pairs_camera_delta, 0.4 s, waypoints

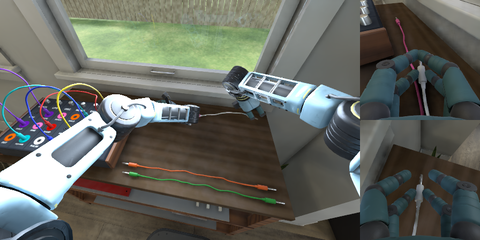R 317 -30 627, 61 46 65, 15 74 -66, 25, tips 19 -21 131, 19 21 131, -19 11 134, -19 -14 134. L -127 -61 723, -78 -17 61, 56 -62 55, 0, tips 19 1 131, 19 -7 133, -19 -8 132, -19 15 131. Base. Camera 535, 0 -67 -75

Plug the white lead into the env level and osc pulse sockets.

R: position x=+0 y=+0 z=+0 grip=-1 thumb thumb_x=+0 thumb_y=+0 thumb_z=+0 index index_x=+0 index_y=+0 index_z=+0 middle middle_x=+0 middle_y=-13 middle_z=-5 ring ring_x=+0 ring_y=+10 ring_z=-4 | L: position x=-1 y=-2 z=-2 rotation rx=+0.0 ry=-0.1 rz=+0.0 thumb thumb_x=+0 thumb_y=-33 thumb_z=-28 index index_x=+0 index_y=+47 index_z=-49 middle middle_x=+0 middle_y=+47 middle_z=-46 ring ring_x=+0 ring_y=-47 ring_z=-40 | base forward=+0 left=+0 turn_left=+0.0
